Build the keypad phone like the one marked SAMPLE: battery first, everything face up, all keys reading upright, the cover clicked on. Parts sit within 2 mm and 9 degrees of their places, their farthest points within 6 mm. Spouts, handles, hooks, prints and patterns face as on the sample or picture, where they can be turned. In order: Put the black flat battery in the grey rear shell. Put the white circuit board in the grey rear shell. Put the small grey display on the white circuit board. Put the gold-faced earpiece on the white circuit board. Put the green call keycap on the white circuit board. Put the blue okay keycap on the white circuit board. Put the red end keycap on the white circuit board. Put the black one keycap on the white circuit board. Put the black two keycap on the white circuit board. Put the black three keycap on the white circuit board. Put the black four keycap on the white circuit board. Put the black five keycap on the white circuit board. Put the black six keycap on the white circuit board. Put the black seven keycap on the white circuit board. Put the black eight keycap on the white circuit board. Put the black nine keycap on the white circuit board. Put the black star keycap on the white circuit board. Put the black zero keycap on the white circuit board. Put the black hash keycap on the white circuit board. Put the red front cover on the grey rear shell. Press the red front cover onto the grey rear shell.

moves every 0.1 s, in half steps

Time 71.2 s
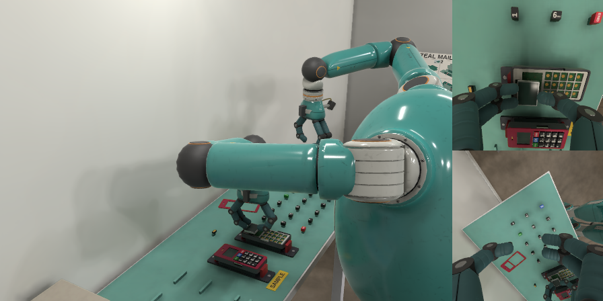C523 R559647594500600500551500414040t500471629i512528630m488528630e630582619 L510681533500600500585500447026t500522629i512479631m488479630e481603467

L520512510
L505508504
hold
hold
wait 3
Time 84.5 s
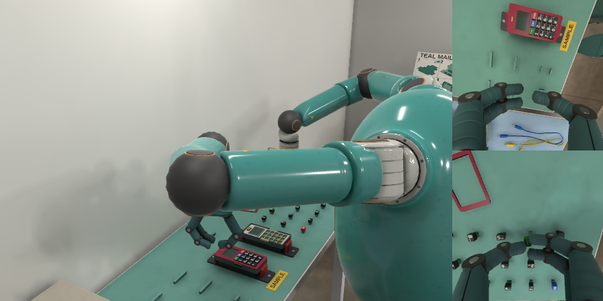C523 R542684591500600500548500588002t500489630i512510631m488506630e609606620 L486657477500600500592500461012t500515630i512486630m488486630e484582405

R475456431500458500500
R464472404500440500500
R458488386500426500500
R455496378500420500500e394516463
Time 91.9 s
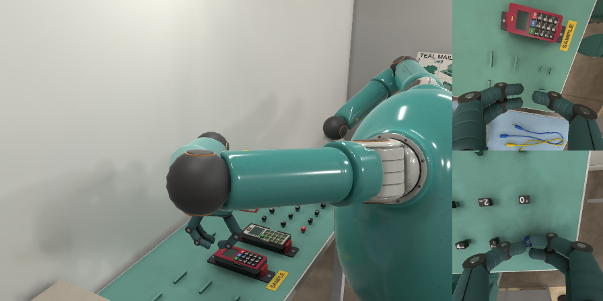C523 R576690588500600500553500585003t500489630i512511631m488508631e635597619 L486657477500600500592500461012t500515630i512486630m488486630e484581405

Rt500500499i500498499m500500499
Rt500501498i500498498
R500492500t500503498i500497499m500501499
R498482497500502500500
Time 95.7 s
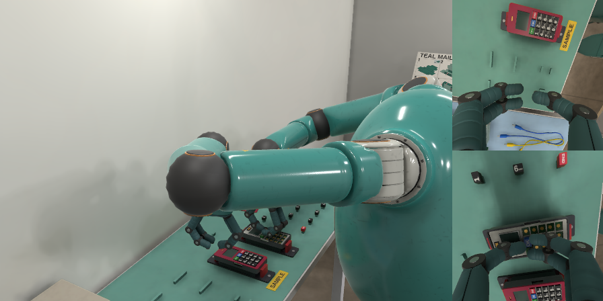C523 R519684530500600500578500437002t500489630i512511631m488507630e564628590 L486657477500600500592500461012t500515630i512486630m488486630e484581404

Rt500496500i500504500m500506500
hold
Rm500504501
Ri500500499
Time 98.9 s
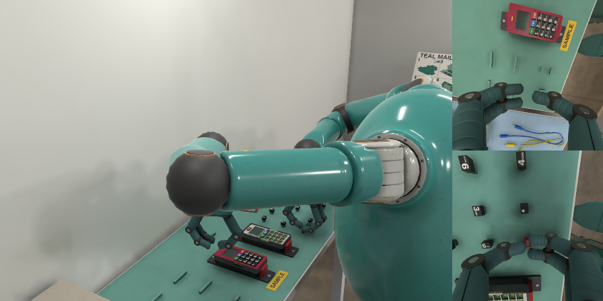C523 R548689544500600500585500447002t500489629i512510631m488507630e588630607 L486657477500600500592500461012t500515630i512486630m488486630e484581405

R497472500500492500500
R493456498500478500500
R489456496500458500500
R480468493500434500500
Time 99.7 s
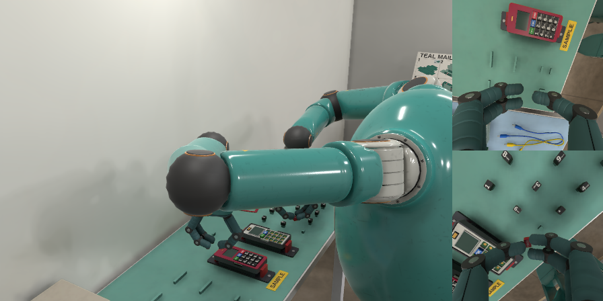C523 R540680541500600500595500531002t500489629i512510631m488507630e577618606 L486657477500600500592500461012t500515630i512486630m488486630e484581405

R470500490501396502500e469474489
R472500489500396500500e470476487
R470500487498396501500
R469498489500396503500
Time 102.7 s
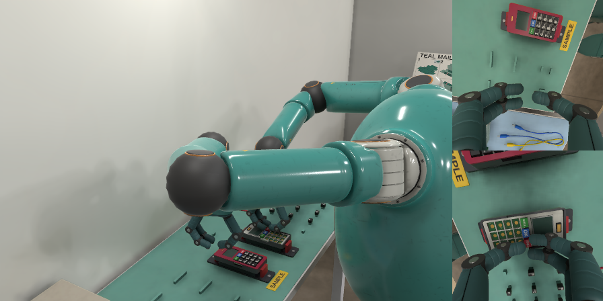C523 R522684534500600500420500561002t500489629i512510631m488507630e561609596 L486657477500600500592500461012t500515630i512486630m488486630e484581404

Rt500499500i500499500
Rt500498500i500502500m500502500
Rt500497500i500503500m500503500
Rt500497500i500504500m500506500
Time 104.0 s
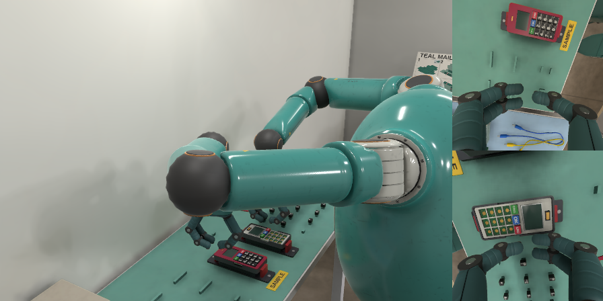C523 R522681540500600500419500559011t500485629i512514631m488513631e566606601 L486657477500600500592500461012t500515630i512486630m488486630e484581404

R501520597500490500500
R499534581500492500500
R498538554501494502500
R499530526
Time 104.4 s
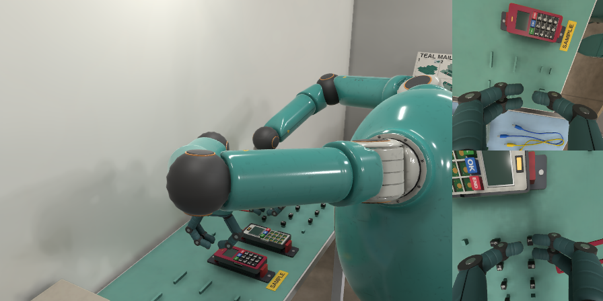C523 R522687560500600499415500553011t500485629i512514631m488513631e575607608 L486657477500600500592500461012t500515630i512486630m488486630e484581404

R499518508
R498508501
hold
hold
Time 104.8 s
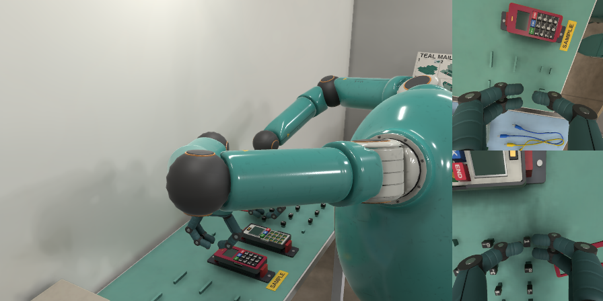C523 R522690561500600500415500553011t500485629i512514631m488513631e576608608 L486657477500600500592500461012t500515630i512486630m488486630e484581404

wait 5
R503500500t500505500i500495500m500496500
Rt500506500m500495500
R500502500i500495500m500495500
Rt500504500i500494500m500495500
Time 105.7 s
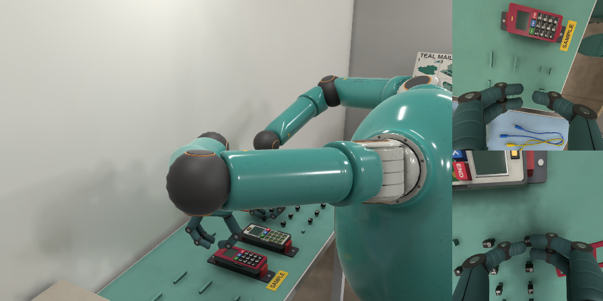C523 R522690561499600500415500553003t500489630i512511632m488509631e576608608 L486657477500600500592500461012t500515630i512486630m488486630e484581405

Rt500499500i500499499m500495500
Rt500501498i500497497m500499499
R500498500m500501499
R500492500t500503498i500497498m500500499
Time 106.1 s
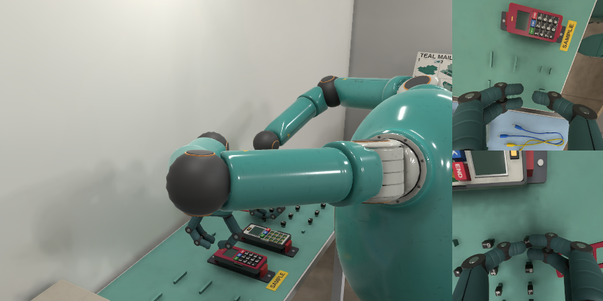C523 R522690561500600500415500553002t500489630i512510631m488506630e576608608 L486657477500600500592500461012t500515630i512486630m488486630e484581405

R500480497i500497499
R499460483499502498500t500503499e488474497
R498446461500504497500
R497454424502506499500
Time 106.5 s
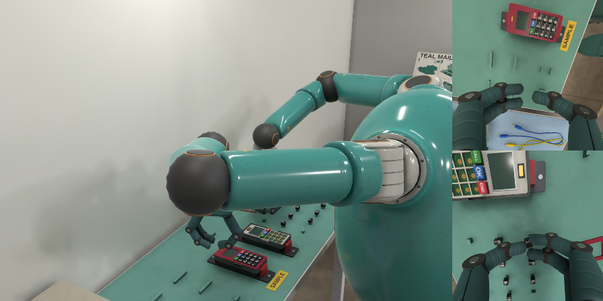C523 R522682557500600500416500554002t500489630i512511632m488506630e573603607 L486657477500600500592500461012t500515630i512486630m488486630e484582405

R496470395500508500500
R496490385500510500500
R496504390500510500500
R497516417499506498500
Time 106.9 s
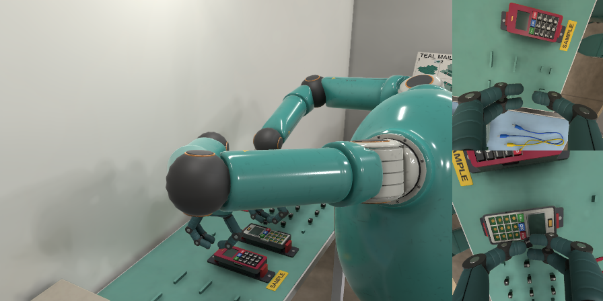C523 R521679533500600500420500560002t500490630i512511632m488506630e560605595 L486657477500600500592500461012t500515630i512486630m488486630e484582405

R497522447499504498500
R499520476
R500512493
hold
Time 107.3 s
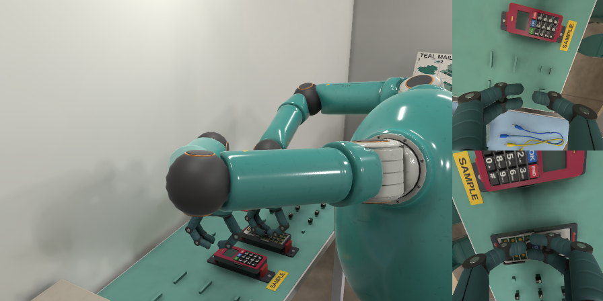C523 R520682526501600500421500561002t500490630i512511632m488506630e556609590 L486657477500600500592500461012t500515630i512486630m488486630e484582405

hold
hold
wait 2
R500500500500504500500
R500500500500508500500
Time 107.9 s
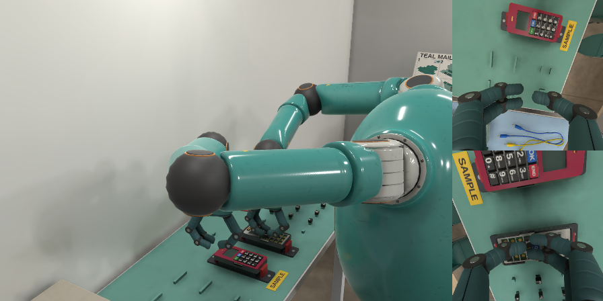C523 R520683526500600500422500562002t500490630i512511632m488506630e556609590 L486657477500600500592500461012t500515630i512486630m488486630e484582404

R500500497501512502500
R500502497501514502500
R502504499500510500500
R500504500
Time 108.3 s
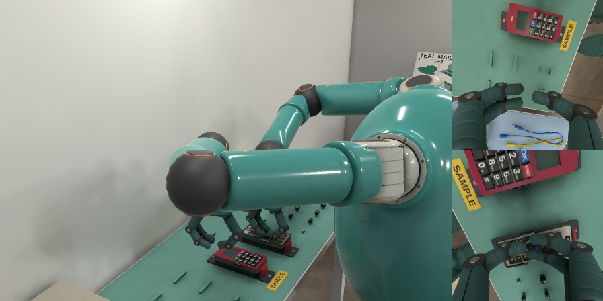C523 R520683526500600500427500568002t500490630i512511632m488506630e556609590 L486657477500600500592500461012t500515630i512486630m488486630e484582404

R500504500500502500500
hold
hold
R500500500
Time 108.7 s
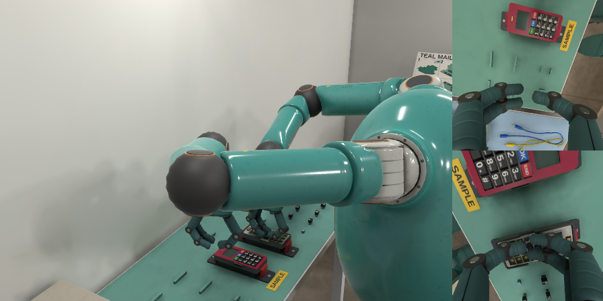C523 R520683526500600500428500569002t500490630i512511632m488506630e556610590 L486657477500600500592500461012t500515630i512486630m488486630e484581404

hold
hold
hold
hold
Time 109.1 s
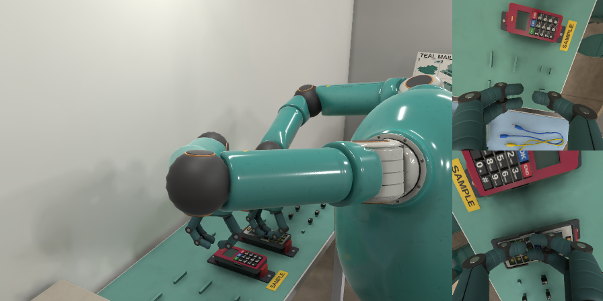C523 R520683526500600500428500569002t500490630i512511632m488506630e556610590 L486657477500600500592500461012t500515630i512486630m488486630e484582404

hold
hold
Rt500501499i500498499
Rt500501500i500499500
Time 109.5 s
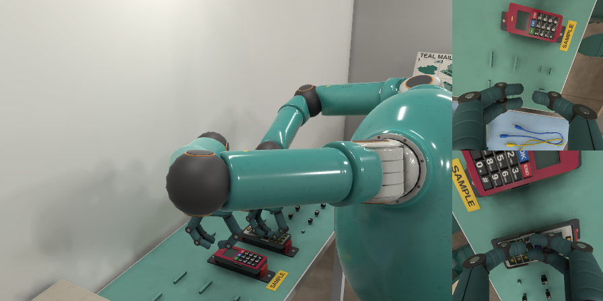C523 R520683526500600500428500569002t500489630i512511632m488506630e556610590 L486657477500600500592500461012t500515630i512486630m488486630e484582404

Rt500498500i500502500m500502500
Rt500497500i500503500m500503500
Rt500495500i500505500m500505500
hold
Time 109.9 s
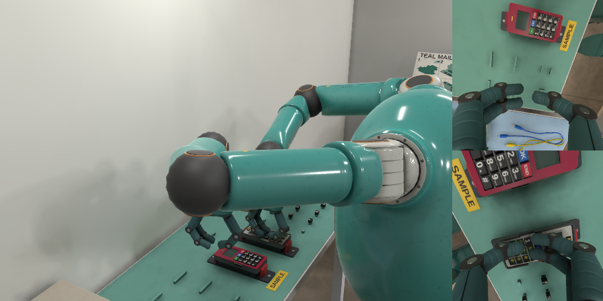C523 R520683526500600500428500569009t500486630i512514631m488510630e556610590 L486657477500600500592500461012t500515630i512486630m488486630e484582404

Rt500498500
hold
R500498500
R501494502
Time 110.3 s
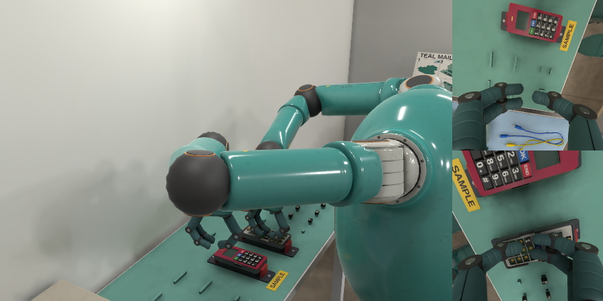C523 R520683526500600500428500569011t500485630i512515632m488511630e556610590 L486657477500600500592500461012t500515630i512486630m488486630e484582404

R507488512500498500500i500499500m500502500
R516484528
R531486554500494500500m500502501
R549494584500492500500i500499499
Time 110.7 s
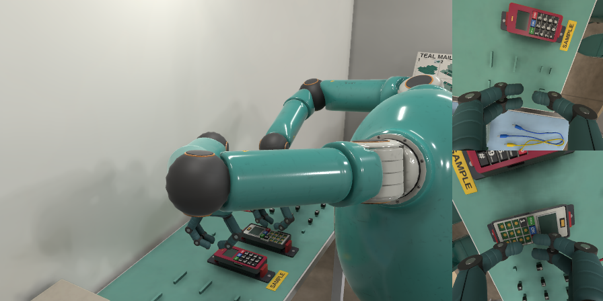C523 R525680535500600500425499567012t500484630i512515631m488513630e561607596 L486657477500600500592500461012t500515630i512486630m488486630e484581404

R560500602500490500500
R566502610500490500500m500501500
R567500615500490500500
R568500616499488498500
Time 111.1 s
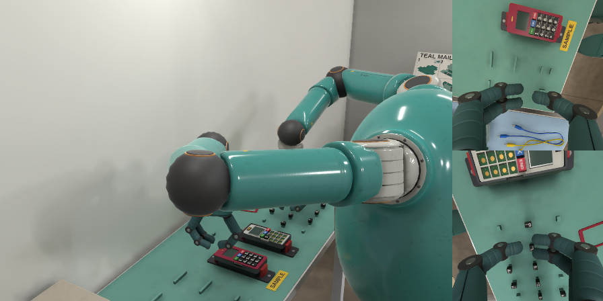C523 R538680556499600500421499562012t500484630i512514631m488514630e583602613 L486657477500600500592500461012t500515630i512486630m488486630e484582404

R566504613499488498500e620460545
R564508610500490500500
R556518596502492499500
R544534574502492499500
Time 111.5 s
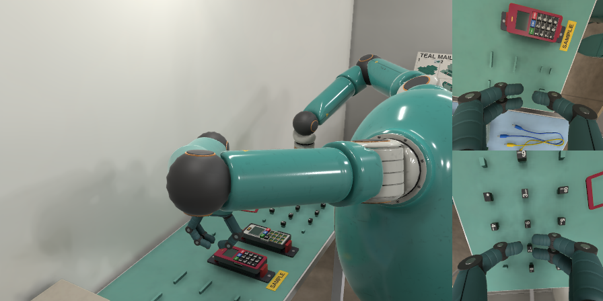C523 R553683581500600500416500555012t500484630i512514631m488514630e608595620 L486657477500600500592500461012t500515630i512486630m488486630e484581404

R528540549
R511534524
R503522508
hold
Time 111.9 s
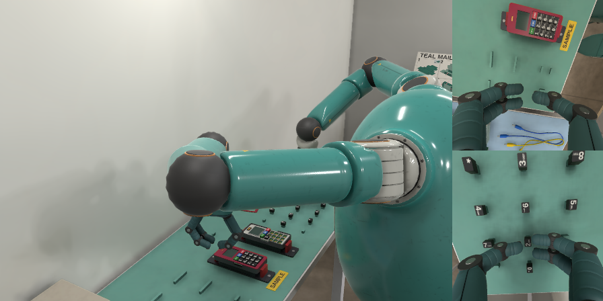C523 R556690586500600500415500553012t500484630i512514631m488514630e613597621 L486657477500600500592500461012t500515630i512486630m488486630e484582404

hold
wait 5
Rt500505500i500495500m500495500
hold
Rt500505500i500495500m500495500
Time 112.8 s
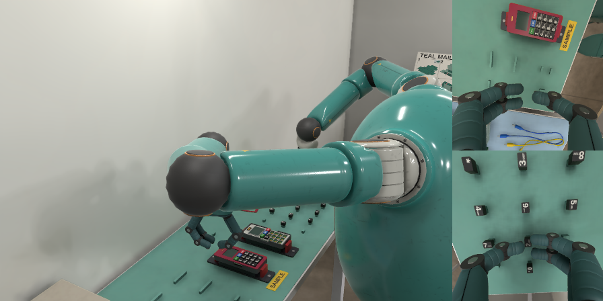C523 R556690586500600500415500553006t500488630i512511631m488511631e613597621 L486657477500600500592500461012t500515630i512486630m488486630e484581404

Rt500504500i500495500m500495500
Rt500499499i500500499m500495500
Rt500500499i500498499m500500499
Rt500501498i500498498m500501499
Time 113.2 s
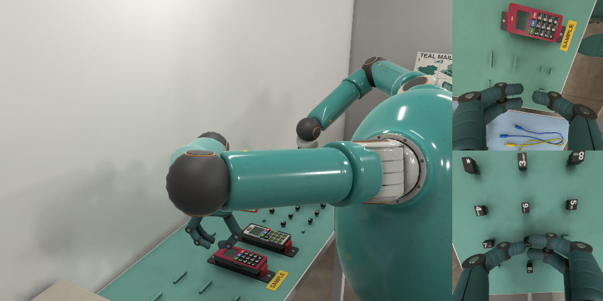C523 R556690586500600500415500553002t500489630i512510631m488506631e613597621 L486657477500600500592500461012t500515630i512486630m488486630e484582404

Rt500503499i500498499m500501500
R500496500
R500488500t500502499
R496474495500506500500i500497499
